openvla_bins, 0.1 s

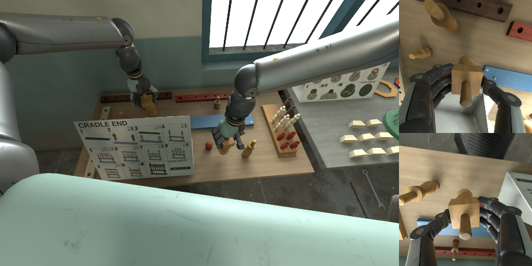R 113 29 635, -2 50 87, -96 22 -16, 47, tips 0 -34 145, 23 31 147, 0 31 147, -23 31 147. L -254 -156 737, -2 50 87, 98 -18 12, 47, tips 0 34 145, 23 -30 146, 0 -30 147, -23 -31 147. Base. Head 8 60. Camera 1445, 0 -50 -87

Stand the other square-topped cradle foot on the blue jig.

138 113 134 129 130 131 64 128 128 128 128 128 128 128 128 128 128 128 128 145 130 123 128 130 132 65 128 128 128 128 128 128 128 128 128 128 128 128 128 128 128 128 128
